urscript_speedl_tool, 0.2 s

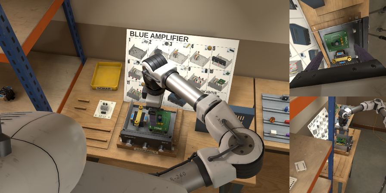R 5 838 620, 0 100 0, -22 0 -98, 98. Base. Camera 961, -3 77 63, 100 4 0

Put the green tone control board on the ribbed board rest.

speedl(in_tool([0.045, -0.001, 0.070, -0.01, -0.01, -0.05]), a=5)
rq_move(27)
set_base([0.000, 0.000, 0.00])
